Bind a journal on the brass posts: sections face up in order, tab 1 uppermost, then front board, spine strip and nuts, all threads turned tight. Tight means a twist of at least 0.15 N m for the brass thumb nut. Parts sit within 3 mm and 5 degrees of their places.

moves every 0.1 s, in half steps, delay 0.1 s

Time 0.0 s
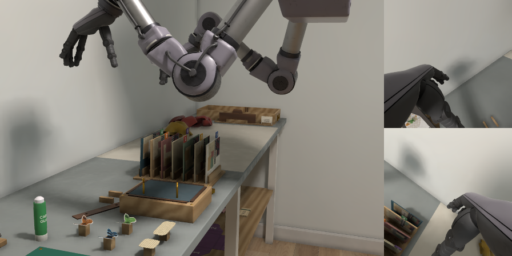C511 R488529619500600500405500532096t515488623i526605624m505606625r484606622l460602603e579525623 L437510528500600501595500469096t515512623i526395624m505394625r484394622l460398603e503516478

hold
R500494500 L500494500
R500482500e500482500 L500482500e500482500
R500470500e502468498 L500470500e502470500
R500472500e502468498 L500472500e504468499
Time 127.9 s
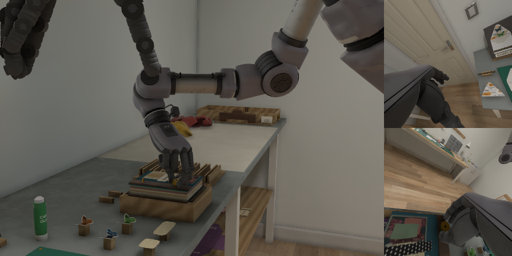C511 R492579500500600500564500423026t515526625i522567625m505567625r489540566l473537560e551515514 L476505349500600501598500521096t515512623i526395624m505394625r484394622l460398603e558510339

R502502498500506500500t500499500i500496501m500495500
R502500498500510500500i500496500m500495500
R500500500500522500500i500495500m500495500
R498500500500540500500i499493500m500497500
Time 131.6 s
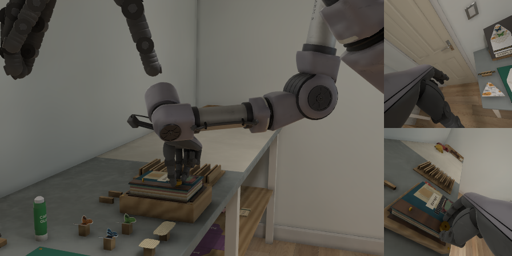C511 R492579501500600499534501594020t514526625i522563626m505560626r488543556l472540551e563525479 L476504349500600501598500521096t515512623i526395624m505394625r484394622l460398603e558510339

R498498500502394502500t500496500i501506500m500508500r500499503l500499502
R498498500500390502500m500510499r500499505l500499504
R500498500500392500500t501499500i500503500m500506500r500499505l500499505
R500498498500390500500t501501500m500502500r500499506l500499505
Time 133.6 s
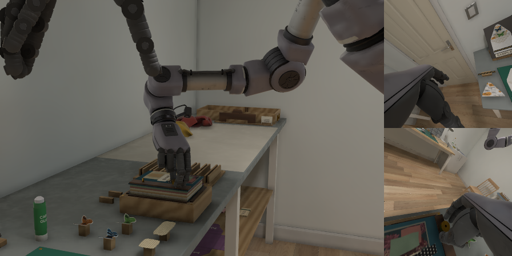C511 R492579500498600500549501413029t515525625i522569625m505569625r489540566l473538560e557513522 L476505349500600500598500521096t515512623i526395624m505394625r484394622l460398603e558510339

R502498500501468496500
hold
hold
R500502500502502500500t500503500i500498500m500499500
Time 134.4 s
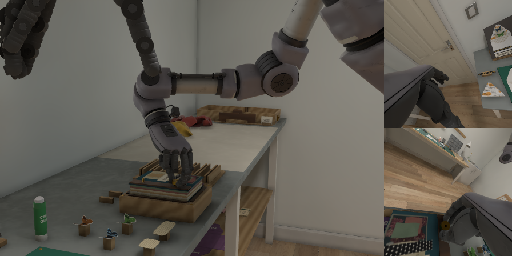C511 R492579501499600500564501423021t514528625i522564626m505564625r489540566l473538560e551515514 L476505349500600501598500521096t515512623i526395624m505394625r484394622l460398603e558510339

R500500498500510500500i500499499m500495500
R500500500500522500500i500500499m500495500
R500502500500540500500m500498500
R500502500500570500500t501506499i499494499m500498499
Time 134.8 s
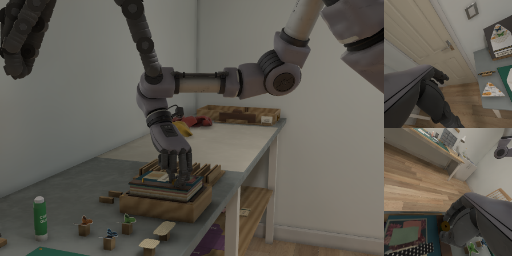C511 R492579500499600500554501416020t514526624i522562625m505560626r489540566l473538560e553515517 L476504349500600501598500521096t515512623i526395624m505394625r484394622l460398603e558510339

R498500502498596500500t502511498i499491499m500497498r500500497l500500497
R500500502498608500500t502515497i499490498m500494497
R500500502498608502500r500500497
R500500500500610502500t503514497i499490497m500494498r500500497l500500498
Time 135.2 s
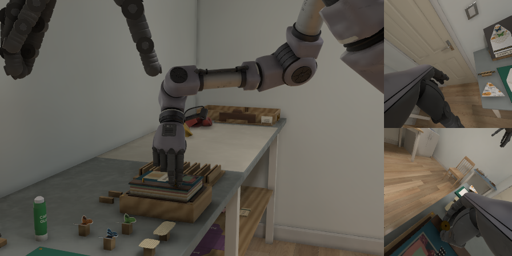C511 R491579500501600501488501401016t514528624i522561626m505559625r489540563l473538557e566510529 L476505349500600501598500521096t515512623i526395624m505394625r484394622l460398603e558510339

R500500500500610502500t503514496r500500497l500500498
R500500500500612502500l500500498
R500500500499612504500i499490497r500501497l500500498
R500500500499610504500
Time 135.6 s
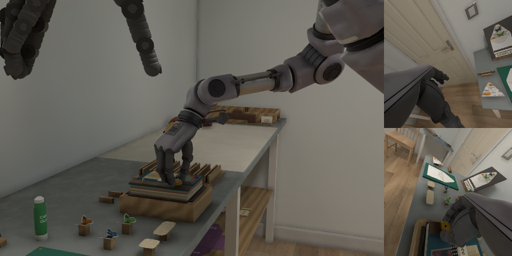C511 R491579501501600500427501432016t514528624i522560626m505558625r489540560l473538555e584508530 L476505349500600501598500521096t515512623i526395624m505394625r484394622l460398603e558510339

R500500500500608502500r500501497l500501498
R500500500502612500500
R500500500502610500500
R500500500502612500500t503515496r500501499l500501498
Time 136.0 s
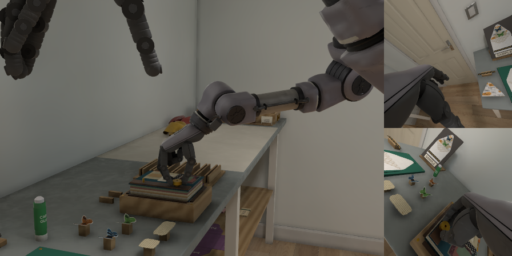C511 R491579501500600499400501505016t514528624i522560626m505558625r488541557l473539553e595517510 L476505349500600501598500521096t515512623i526395624m505394625r484394622l460398603e558510339

R500500502502610500500
R500500500502612500500
R500500500502612500500
R500500500502610498500
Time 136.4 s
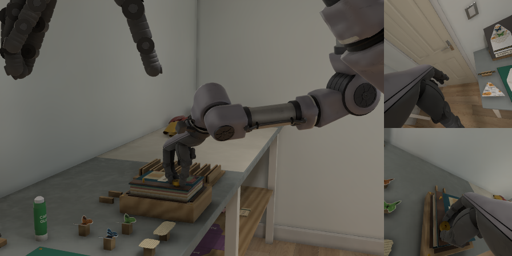C511 R492579501499600499443501582016t513528624i522560626m505558625r488542556l472539551e589524488 L476505349500600501598500521096t515512623i526395624m505394625r484394622l460398603e558510339

R500500500502612498500
R500500500500610498500
R500500500500606498500
R500498500501586496500
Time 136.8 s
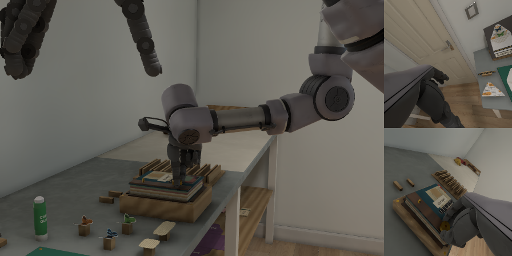C511 R492579501498600499510501600016t513528624i522560626m505558625r488542556l472539551e572525479 L476505349500600500598500521096t515512623i526395624m505394625r484394622l460398603e558510339

R500498500501558496500
R500500500500532498500
Rt505515496r500501499l500501500
hold
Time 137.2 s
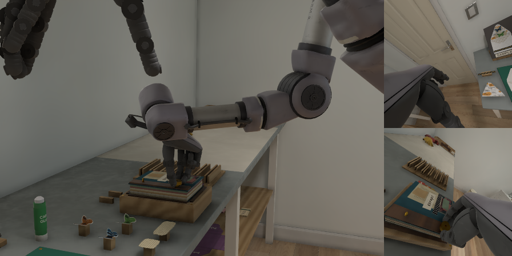C511 R492579501499600500554500584016t513528624i522560626m505558625r488542556l472539551e560524479 L476505349500600501598500521096t515512623i526395624m505394625r484394622l460398603e558510339

Rt504513497i499491497m500497498
Rt503508498i499494498m500498499
R498498500500496500500t500503500i500498500m500499500
R498498500500492500500t499500500i500501500m500500501
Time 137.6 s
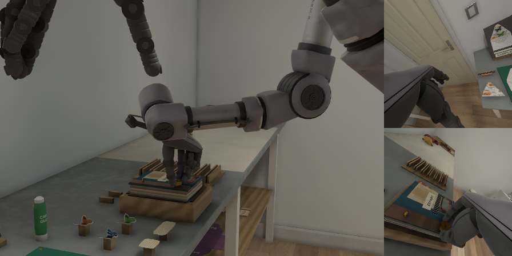C511 R492579501500600500554500584017t514527624i522560626m505558625r488543555l472540551e559524479 L476505349500600501598500521096t515512623i526395624m505394625r484394622l460398603e558510339

R498500502500480500500t500499500m500501500
R498500502500462500500
R498498500500432500500t500499499i500501499m500501499
R498498500500406500500t500497500i500503500m500503500
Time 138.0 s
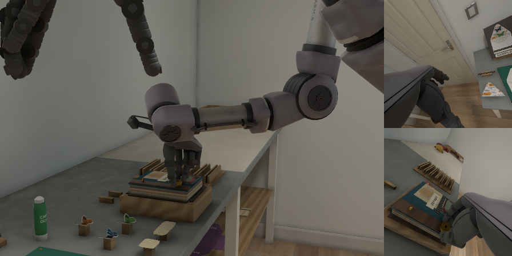C511 R492579501500600500540500592020t514526625i522562626m505559625r488543555l472540551e563525478 L476505349500600501598500521096t515512623i526395624m505394625r484394622l460398603e558510339

R498496500500394502500t500495500i501508500m500509500r500499503l500499502
R498496500500388502500t501496500i501507499m500510499r500499505l501498505
R500498500502390502500t501499500i500504499m500507500r500499505l501497506
R500500500502388502500t501502500m500502500r500499505l500498506
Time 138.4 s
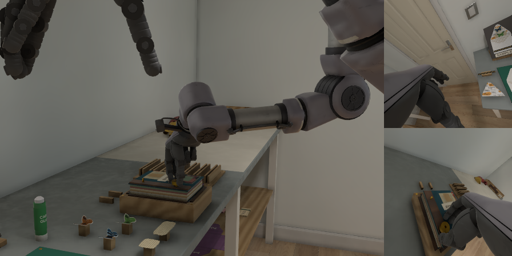C511 R491578501500600500458500591032t515521624i522569625m505568625r488542559l473539554e581525481 L476504349500600501598500521096t515512623i526395624m505394625r484394622l460398603e558510339

R500500500500390502500t500503500r500499505
R498500498498390500500t500503500m500499500r500499505
R498500498498392500500l500500501
R500500498498390502500r500499502
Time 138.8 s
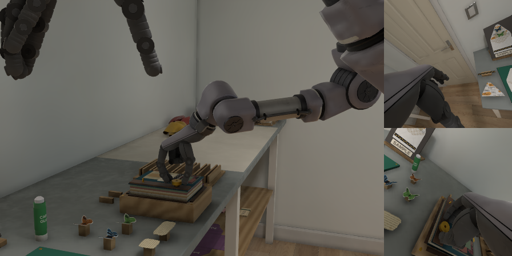C511 R491578501500600501405500532030t515524624i522569625m505569625r489541565l473537559e594521497 L476505349500600501598500521096t515512623i526395624m505394625r484394622l460398603e558510339

R502500500498390502500
R500500500498392500500
R500500498498390498500
R500498498498392498500
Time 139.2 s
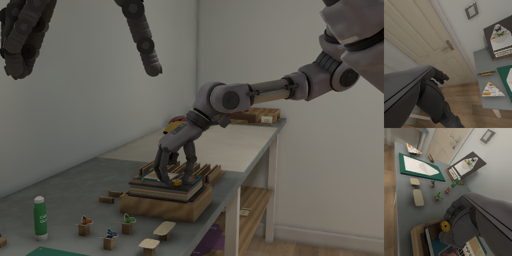C511 R491579501499600501412500453029t515525624i522569625m505569625r489540566l473537559e591512522 L476505349500600501598500521096t515512623i526395624m505394625r484394622l460398603e558510339

R502498498498388498500
R500498500498390498500
R502498498496390497500
R502498498497390495500
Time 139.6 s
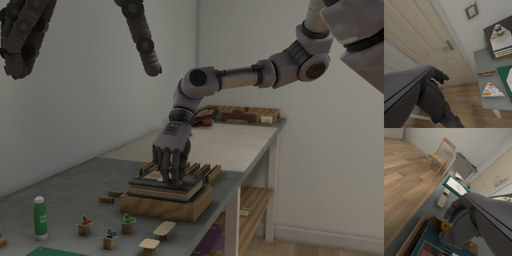C511 R491579500498600502473501404029t515525624i522569625m505569625r489540566l473537559e575507533 L476505349500600501598500521096t515512623i526395624m505394625r484394622l460398603e558510339

R502500500499388496500
R502500500501394496500
R502500498501416496500
R502500498501442496500
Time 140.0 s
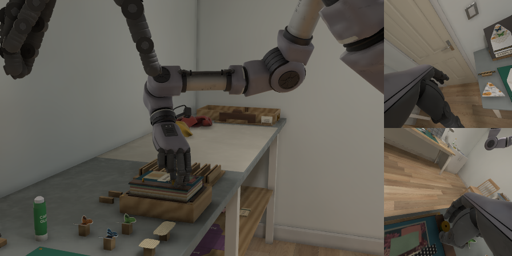C511 R492579500498600500542501409029t515525624i522569625m505569625r489540566l473537559e557513521 L476504349500600500598500521096t515512623i526395624m505394625r484394622l460398603e558510339

R502500500501468496500
hold
R500498500500498498500
hold
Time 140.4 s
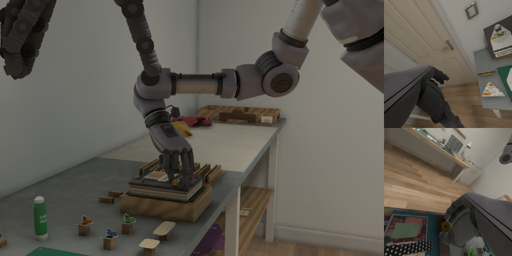C511 R492579500499600500565500424029t515525624i522569625m505569625r489540566l473537559e551515514 L476505349500600501598500521096t515512623i526395624m505394625r484394622l460398603e558510339

hold
R502500500500502500500t500501500i500499500m500499500
R500502500t500505500i500496500m500496500
R500502502500502500500
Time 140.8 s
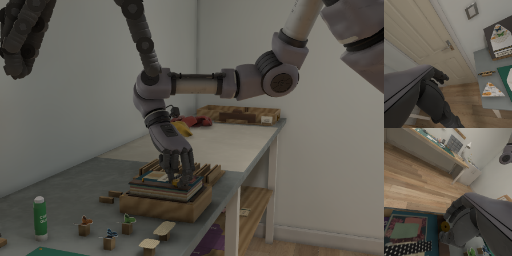C511 R492579500500600500564500423028t515525624i522568625m505568625r489540566l473537559e551515514 L476505349500600501598500521096t515512623i526395624m505394625r484394622l460398603e558510339

R500500500500504500500t500499500i500496500m500496500
R502500498500506500500t500499500i500496500m500495500
R500500498500510500500i500496500
R500500500500522500500i500496500m500495500
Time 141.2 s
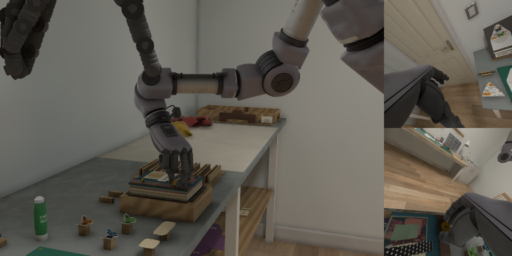C511 R492579500500600500562500421023t515525625i522563625m505563625r489540566l473537559e552515515 L476505349500600501598500521096t515512623i526395624m505394625r484394622l460398603e558510339

R500500500500540500500i500496500m500495500
R500502500500568500500i500501500m500495500
R498502502500594500500t500505499i500499499m500499499
R498500502500606500500t501511498i500496499m500499499r500500498l500500499
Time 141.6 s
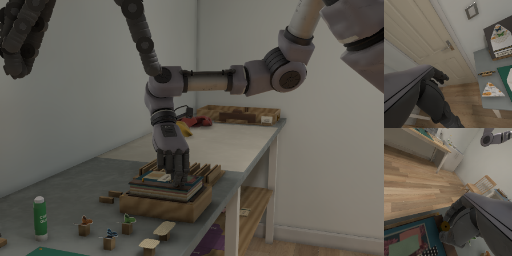C511 R492579500500600501528501404020t515525625i522562625m505558626r489540566l473537559e558513522 L476504349500600501598500521096t515512623i526395624m505394625r484394622l460398603e558510339

R500500502498610502500t502516496i499493498m500495497r500500497l500500497
R500500500497610504500m500493497
R500500500500610502500t502515496i499492497m500492496r500500497
R498500500500608502500m500492497r500500497l500500498
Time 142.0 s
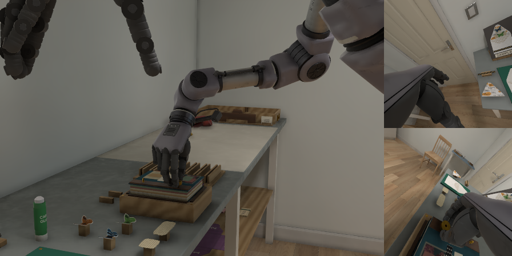C511 R491579501501600501450501414017t514529624i522561625m505559625r489540563l473537556e575507533 L476505349500600501598500521096t515512623i526395624m505394625r484394622l460398603e558510339

R498500500500610502500l500500498
R498498500499610504500i499492498m500493497r500500497l500500498
R500498500502608502500t503514496l500501498
R500500500502610502500r500501497l500501498
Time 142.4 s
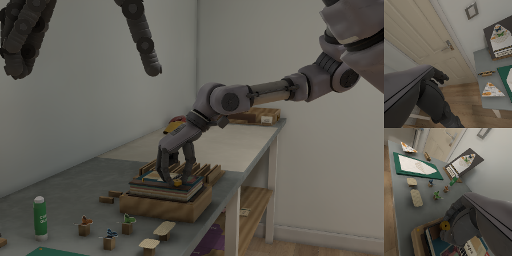C511 R491579501501600499403500476016t514528624i522561625m505559625r489540560l473537554e591513521 L476505349500600501598500521096t515512623i526395624m505394625r484394622l460398603e558510339

R498500502502610502500
R500500502502610500500
R498498500502612500500t502515496r500501498l500501499
R500498500502612500500
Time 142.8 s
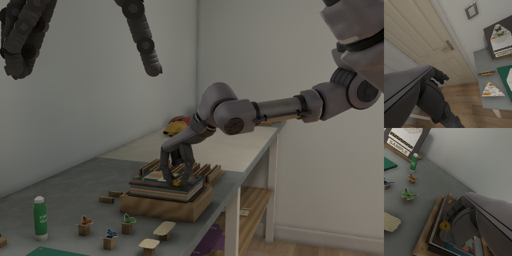C511 R491579501500600499415501553016t515528624i522560625m505558625r488541558l473538553e594521498 L476505349500600501598500521096t515512623i526395624m505394625r484394622l460398603e558510339

R500498500502610500500
R500500500502612498500r500502499l500501499
R500498500502610498500
R500498500500608498500
